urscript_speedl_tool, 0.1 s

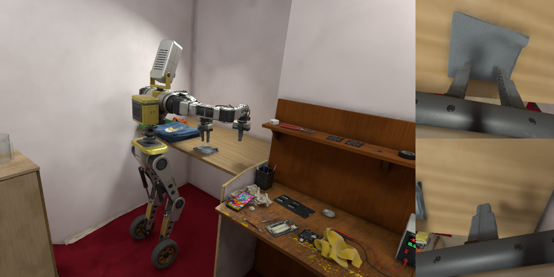R 250 522 1568, 0 100 0, 91 0 -41, 0. L 19 587 1699, 8 99 -7, 71 -11 -69, 41. Base. Camera 1492, 2 32 95, 100 -6 0

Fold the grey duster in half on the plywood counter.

speedl(in_tool([0.000, 0.000, 0.000, 0.00, 0.00, 0.00]), a=5) # right
rq_move(255) # right
speedl(in_tool([-0.001, -0.179, -0.028, 0.08, -0.02, 0.00]), a=5) # left
rq_move(150) # left
set_base([0.000, 0.000, 0.00])
